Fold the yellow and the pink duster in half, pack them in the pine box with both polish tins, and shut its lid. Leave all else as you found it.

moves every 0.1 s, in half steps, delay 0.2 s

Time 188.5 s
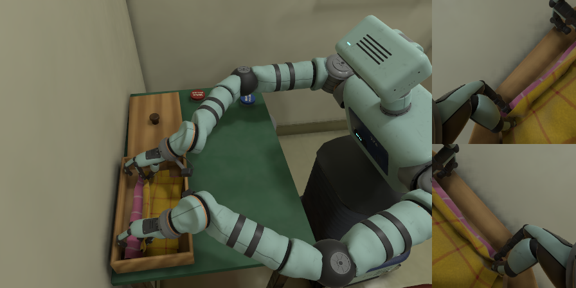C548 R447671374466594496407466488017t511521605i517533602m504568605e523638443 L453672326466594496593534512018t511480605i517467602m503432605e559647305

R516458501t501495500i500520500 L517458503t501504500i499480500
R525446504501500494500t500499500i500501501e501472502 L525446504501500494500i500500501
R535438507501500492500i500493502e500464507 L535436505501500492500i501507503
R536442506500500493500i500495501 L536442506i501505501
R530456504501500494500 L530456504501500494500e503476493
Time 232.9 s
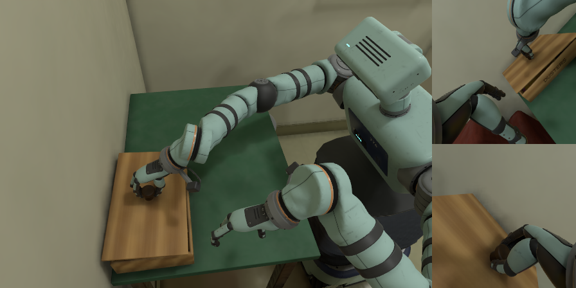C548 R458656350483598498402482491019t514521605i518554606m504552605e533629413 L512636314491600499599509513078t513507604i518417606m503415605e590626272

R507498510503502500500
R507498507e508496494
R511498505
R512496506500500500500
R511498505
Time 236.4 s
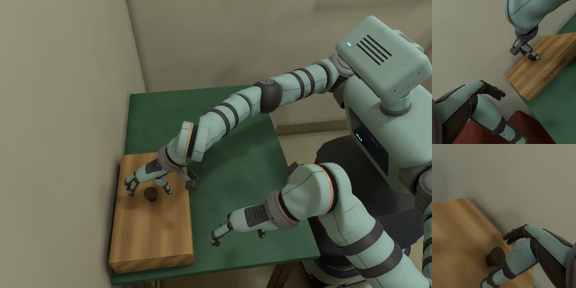C548 R459653351489599501401490490080t513493604i518585605m503585605e537624409 L512636314491600499599509513078t513507604i518417606m503415605e590625272

R539466541
R558472557499498498500e453512599
R567474568
R571476570499498496500
R570478568
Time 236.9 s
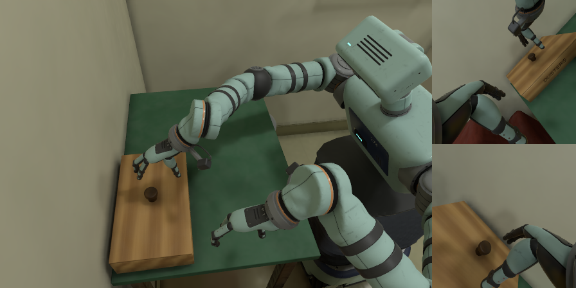C548 R469644360488599500401488490079t513493604i518585605m503586605e526625431 L511637314491600499599509512078t513507604i518417606m503415605e590625272

R567478568
R566476566501498494500
R563478561
R549482549
R533486533500500497500
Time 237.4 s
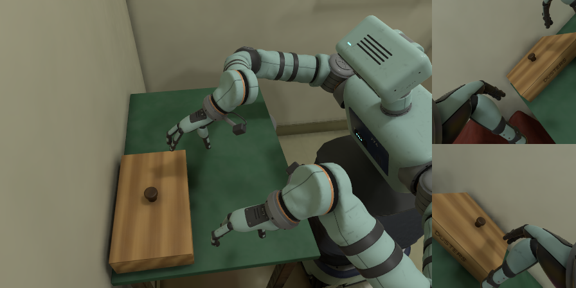C548 R487638378490599499401490488079t513493604i518585605m503586605e525622453 L512636314491600499599509512078t513507604i518417606m503415605e590625272

R516492516
R506498505
hold
hold
hold
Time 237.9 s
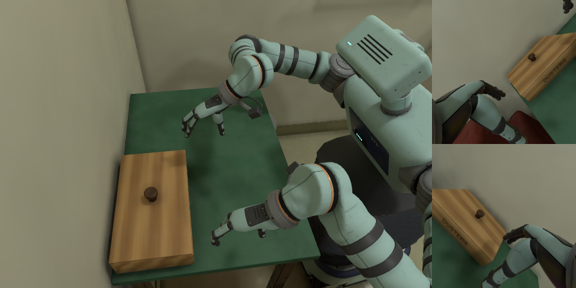C548 R493636383491600499401491488079t513493604i518585605m503586605e525620457 L512637314491600499599509513078t513507604i518417606m503415605e590626272

hold
hold
R502498503
hold
hold
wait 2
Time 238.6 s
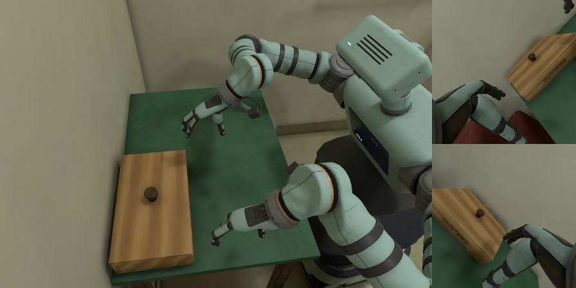C548 R493636383491600499401491488079t513493604i518585605m503586605e525620457 L512636314491600499599509512078t513507604i518417606m503415605e590625272

hold
hold
hold
hold
hold
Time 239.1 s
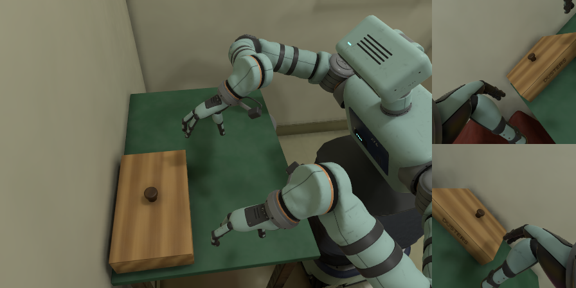C548 R493636383491600499401491488079t513493604i518585605m503586605e525620457 L512636314491600499599509513078t513507604i518417606m503415605e590625272

done
